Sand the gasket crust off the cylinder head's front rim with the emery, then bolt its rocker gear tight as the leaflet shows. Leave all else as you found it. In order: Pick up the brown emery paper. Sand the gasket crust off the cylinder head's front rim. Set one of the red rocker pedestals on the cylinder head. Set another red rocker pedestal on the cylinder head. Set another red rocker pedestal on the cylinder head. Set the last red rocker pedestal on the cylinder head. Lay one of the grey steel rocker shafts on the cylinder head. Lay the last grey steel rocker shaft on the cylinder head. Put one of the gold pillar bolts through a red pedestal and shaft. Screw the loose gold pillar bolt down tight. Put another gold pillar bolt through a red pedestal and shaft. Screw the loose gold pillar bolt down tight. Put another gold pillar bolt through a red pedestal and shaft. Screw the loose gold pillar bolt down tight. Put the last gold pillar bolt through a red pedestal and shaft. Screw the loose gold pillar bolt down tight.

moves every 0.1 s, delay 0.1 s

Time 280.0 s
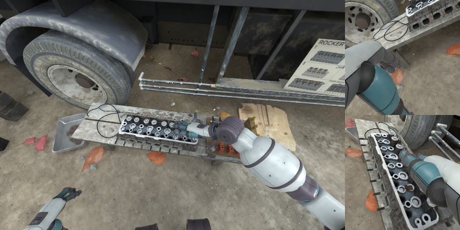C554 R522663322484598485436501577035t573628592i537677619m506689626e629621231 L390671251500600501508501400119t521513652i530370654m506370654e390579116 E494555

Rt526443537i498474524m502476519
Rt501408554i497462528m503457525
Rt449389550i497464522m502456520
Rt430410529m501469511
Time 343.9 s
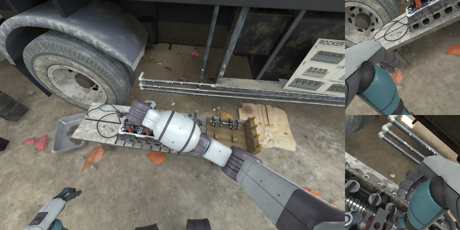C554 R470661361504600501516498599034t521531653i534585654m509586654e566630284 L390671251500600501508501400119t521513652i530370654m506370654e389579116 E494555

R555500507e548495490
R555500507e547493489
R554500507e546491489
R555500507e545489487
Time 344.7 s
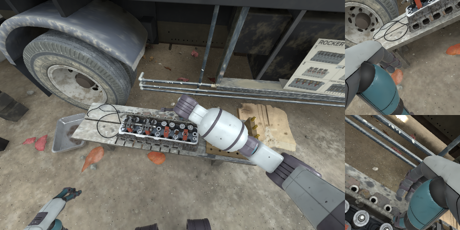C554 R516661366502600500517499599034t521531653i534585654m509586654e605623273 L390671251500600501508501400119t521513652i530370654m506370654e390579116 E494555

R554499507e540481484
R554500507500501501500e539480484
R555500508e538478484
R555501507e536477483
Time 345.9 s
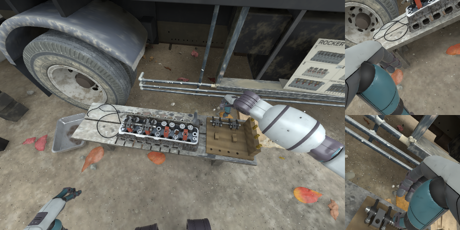C554 R583667373500600500517500598034t521531653i534585654m509586654e645597253 L390671251500600501508501400119t521513652i530370654m506370654e390579116 E494555

R520541501
R515533501
R511524500
R506515500
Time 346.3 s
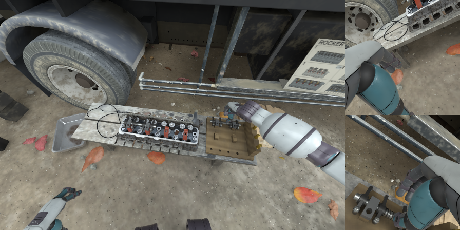C554 R592683373500600500517500598034t521531653i534585654m509586654e644600250 L390671251500600501508501400119t521513652i530370654m506370654e390579116 E494555

R502507500
hold
hold
hold
hold
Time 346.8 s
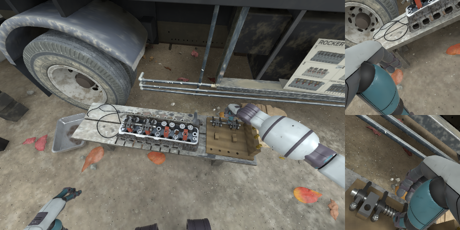C554 R594687374500600500518500598034t521531653i534585654m509586654e643602250 L390671251500600501508501400119t521513652i530370654m506370654e390579116 E494555

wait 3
R500509500
R500517500t501504500i500498500m500498500
R500525499499501500500t501501500i500499500m500499500e492509502
R501526499t501503500i500498500
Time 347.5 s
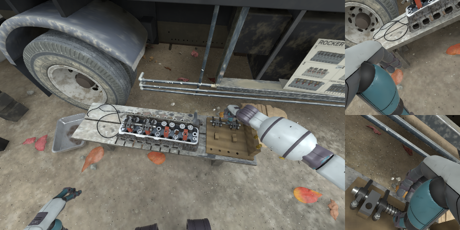C554 R594691374500600500518500598033t521531653i534585654m509585654e642603250 L390671251500600501508501400119t521513652i530370654m506370654e390579116 E494555

R500523499t501508499i499496499m499496499
R500518499t500500501i500499500m500499500
R500509500i500501500
Rt499495501
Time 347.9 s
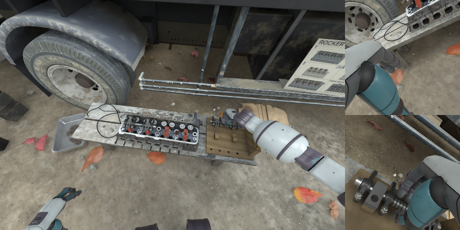C554 R594700373500600499519501598024t522537652i533581654m509582654e639607250 L390671251500600501508501400119t521513652i530370654m506370654e390579116 E494555

hold
Rt500502500i500499501m500499501
Rt500506500i500496500m500496500
Ri500495500m500495500
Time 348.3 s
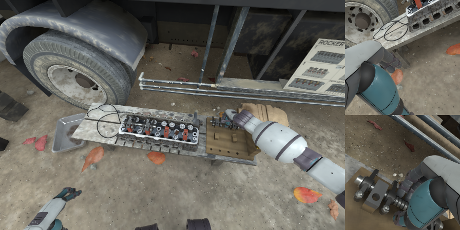C554 R594701373500600500519500598029t521534653i534583655m509583655e638608250 L390671251500600501508501400119t521513652i530370654m506370654e390579116 E494555

Rt500505500i500494500m500495500
Rt500505500i500495500m500495500
Rt500501500i500499500m500499500
Rt501514495i499494497m499494497
Rt503528489i498487495m499488494
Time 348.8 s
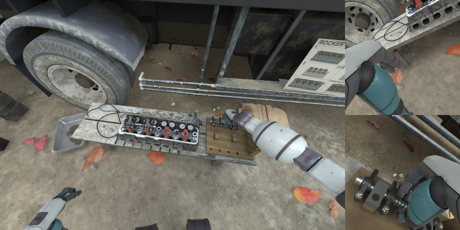C554 R594701373500600500519500598019t522538654i534578655m509578655e638608250 L390671251500600501508501400119t521513652i530370654m506370654e390579116 E494555

Rt504538483i497481493m498482491
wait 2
Rt505535485
hold
R501493501
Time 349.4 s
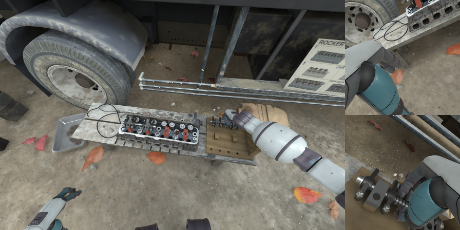C554 R593701373500600500518500598015t521542652i533577654m508577654e638608250 L390671251500600501508501400119t521513652i530370654m506370654e390579116 E494555

R501486501
R499475501
R498465501
R496452500e515480502
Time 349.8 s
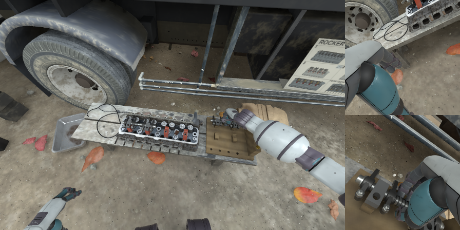C554 R593697373500600499518501598015t521542652i533577654m508577654e640606249 L390671250500600501508501400119t521513652i530370654m506370654e389579116 E494555

R492446500e516478504
R487445498e513481505
R481450496e508487505
R470459492e501495506
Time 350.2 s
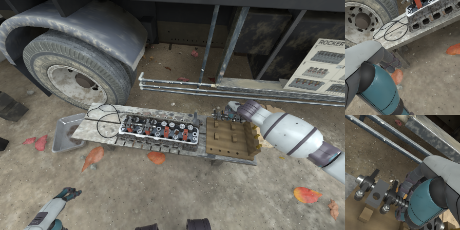C554 R590678373500600500519500598015t521542652i533577654m508577654e645599250 L390671251500600501508501400119t521513652i530370654m506370654e389579116 E494555

R459471488e494505507
R452485485e487514507
R450493484e482520507
R449497483e479522507
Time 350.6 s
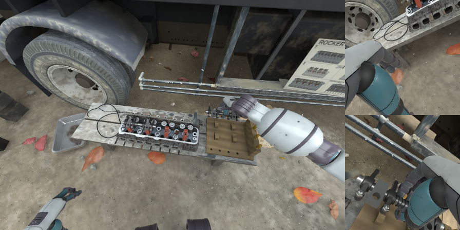C554 R575666369500600500519500598015t521542652i533577654m508577654e643600252 L390671251500600501508501400119t521513652i530370654m506370654e390579116 E494555

R449497482e477523507
R449496483e475523507
R449497483e473523508
R449497483e472523508
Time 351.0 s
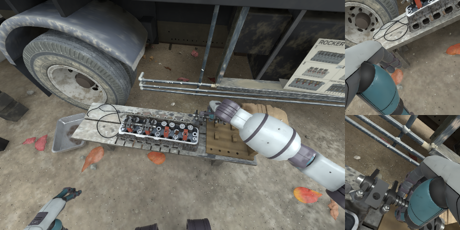C554 R554666362500600500519500598015t521542652i533577654m508577654e634610255 L390671251500600501508501400119t521513652i530370654m506370654e390579116 E494555

R450497482t503535485i498481493e470522508
R450497482e469522508
R450497483e467521509
R450498483e465521509
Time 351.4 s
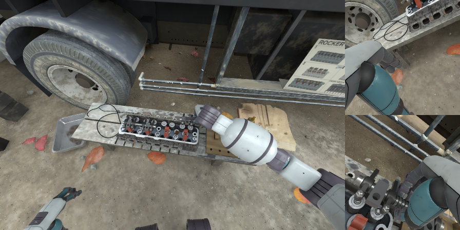C554 R533666355500600500519500598015t521542652i534577654m508577654e621620258 L390672251500600501508501400119t521513652i530370654m506370654e390579116 E494555

R451497485e465519508
R456499489e467516508
R463501493e471513507
R473502496e478509505
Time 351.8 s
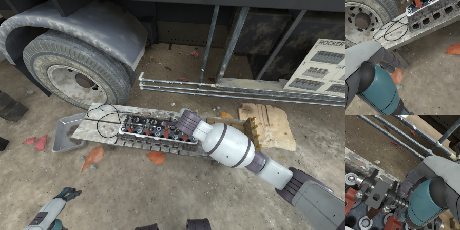C554 R513667349500600500518500598015t521542652i534577654m508577654e606628262 L390671251500600501508501400119t521513652i530370654m506370654e390579116 E494555

R481501498e485506504
R490498500500499501500e493503503
Re499501501
hold
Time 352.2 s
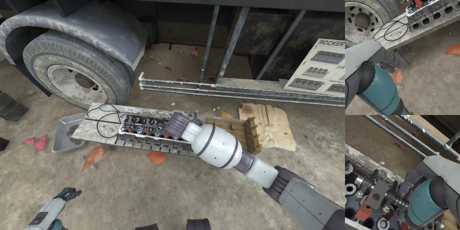C554 R505668348500600499518501598015t521542652i534577654m508577654e599631264 L390672251500600501508501400119t521513652i530370654m506370654e390579116 E494555

hold
R500502497501501500500
R500508496
R500510495501501499500
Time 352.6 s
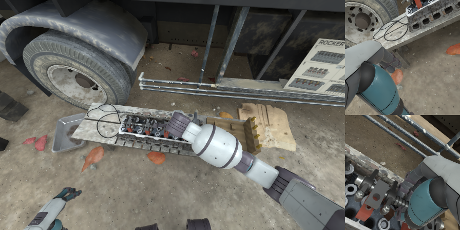C554 R505669348500600500518500598015t521542652i534577654m508577654e599631263 L390671251500600501508501400119t521513652i530370654m506370654e390579116 E494555

R501508497
R500504498
R500499500
hold
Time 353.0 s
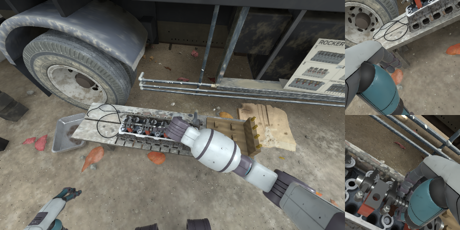C554 R505674347501600501519499598015t521542652i534577654m508577654e599632261 L390671251500600501508501400119t521513652i530370654m506370654e390579116 E494555

hold
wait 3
R499498499
hold
R499499500i497480492m500483492
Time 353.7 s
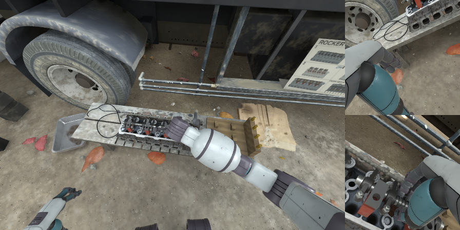C554 R505673347500600501519499598015t521542652i534577654m508577654e599632261 L390671251500600501508501400119t521513652i530370654m506370654e390579116 E494555

R500499501
R500500500e501499501
R500501499e502499501
R500502500e501499500
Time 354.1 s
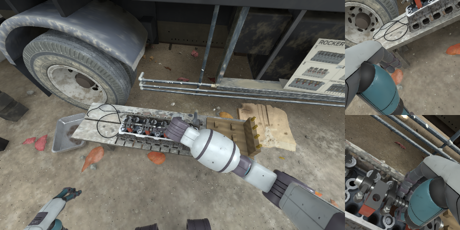C554 R504675347500600501519499598015t521542653i534576654m509577654e599632261 L390671251500600501508501400119t521513652i530370654m506370654e390579116 E494555

R500503500e500500499
R500502499e500500499
R501502499e501501499
Re501500500
